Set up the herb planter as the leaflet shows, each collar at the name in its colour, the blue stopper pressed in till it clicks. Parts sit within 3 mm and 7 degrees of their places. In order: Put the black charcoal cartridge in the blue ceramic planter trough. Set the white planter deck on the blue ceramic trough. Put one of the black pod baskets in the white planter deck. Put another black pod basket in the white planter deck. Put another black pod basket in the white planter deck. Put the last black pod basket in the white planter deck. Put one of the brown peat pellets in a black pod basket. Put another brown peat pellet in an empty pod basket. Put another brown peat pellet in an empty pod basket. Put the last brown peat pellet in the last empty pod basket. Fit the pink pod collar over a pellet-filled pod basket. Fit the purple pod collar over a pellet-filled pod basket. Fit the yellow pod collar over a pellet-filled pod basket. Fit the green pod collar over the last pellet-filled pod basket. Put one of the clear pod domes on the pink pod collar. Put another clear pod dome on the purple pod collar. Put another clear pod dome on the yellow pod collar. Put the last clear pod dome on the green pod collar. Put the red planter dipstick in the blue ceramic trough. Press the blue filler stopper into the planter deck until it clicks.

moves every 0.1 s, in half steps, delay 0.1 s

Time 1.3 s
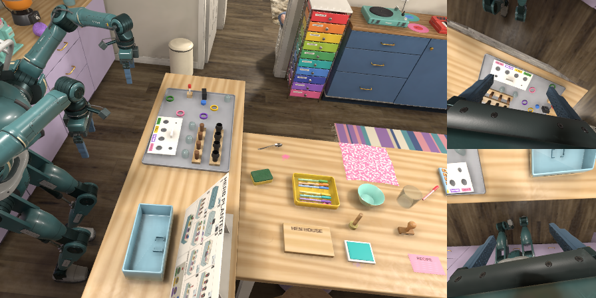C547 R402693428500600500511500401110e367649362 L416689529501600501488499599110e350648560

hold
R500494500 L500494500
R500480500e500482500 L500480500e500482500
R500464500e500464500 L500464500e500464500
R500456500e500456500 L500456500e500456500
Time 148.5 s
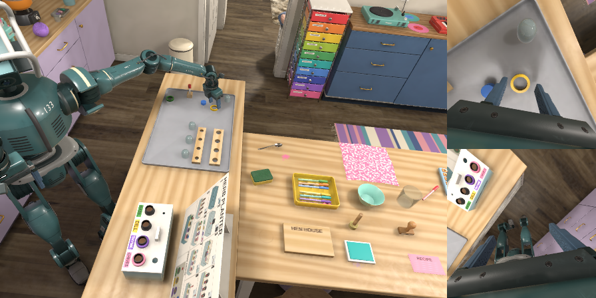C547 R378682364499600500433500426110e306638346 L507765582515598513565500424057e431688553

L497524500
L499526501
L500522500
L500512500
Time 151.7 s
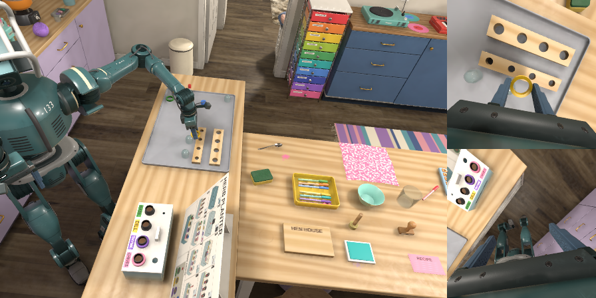C547 R378682364499600500433500426110e306637346 L486752506521598501502500400043e423685559

L470490397500528500500
L469490398500526500500
L470488397499526501500
L470488397499528501500
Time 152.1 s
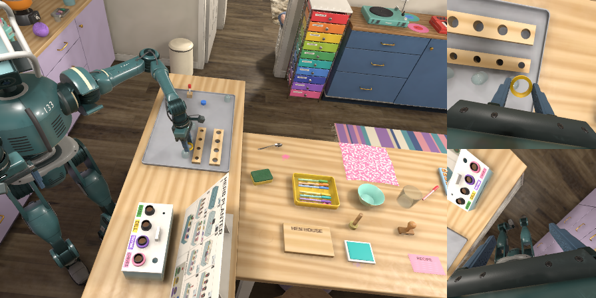C547 R378682364499600500433500426110e306637346 L479750483521598496481500402043e433685551

L469490398500528500500
Re500500500 L469490398500528500500e554496430
L469488395499528501500e551492424
L470486397500526500500e549494417
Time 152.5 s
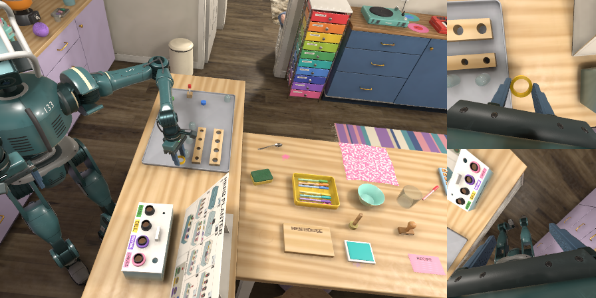C547 R378682364499600500433500426110e306637346 L472748460519598492461500408043e445686537

L469490398500526500500e543496415
L470488397499528501500e536496411
L469488398499528501500e530496408
L467488397499528499500e523492407
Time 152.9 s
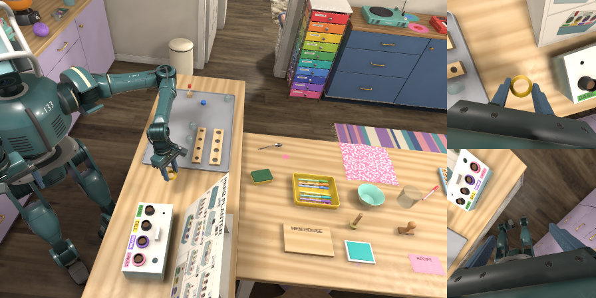C547 R378682364499600500433500426110e306637346 L466745437517598489443500418043e455685518

L467488397499528499500
L469488398500526500500
L470490397499526501500
L469498398499528501500
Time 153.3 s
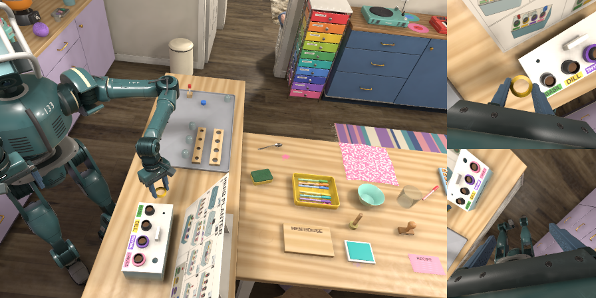C547 R378682364499600500433500426110e306638346 L459742414514598486427501432043e459683496

L470502405497526500500
L474506416499522499500
L480508436500518500500
L487508455500512500500
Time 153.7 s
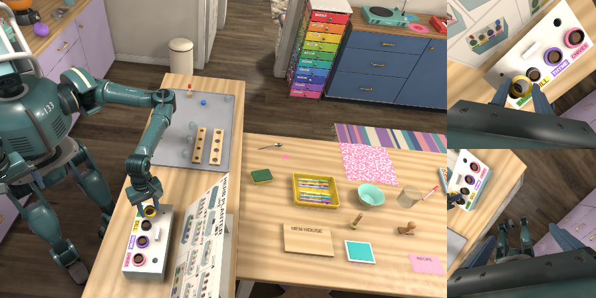C547 R378682364499600500433500426110e306638346 L453742393511598483415500447043e457684477

L492506473497508500500
L497502489
hold
hold
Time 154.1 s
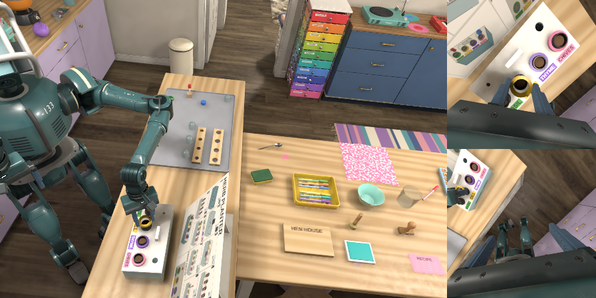C547 R378682364499600500433500426110e306638346 L450744386509598482412500453043e456685471

hold
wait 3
L500506500
L501512501
L501514501
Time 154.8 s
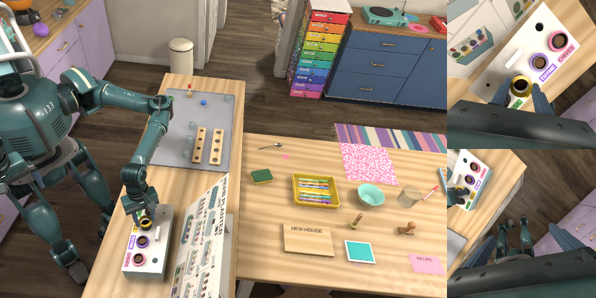C547 R378682364499600500433500426110e306638346 L451745387509598482412500453043e456686471

L500512500
L500512500
L500516500
L500522500
